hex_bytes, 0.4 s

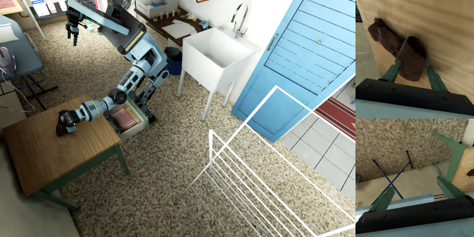R -761 844 1315, -32 91 -26, 63 0 -78, 110. L -645 1061 635, -52 84 15, 54 47 -70, 67. Base. Camera 1806, 8 81 59, 100 -10 0

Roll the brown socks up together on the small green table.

80080080080080080000080480780680080080063B800800800
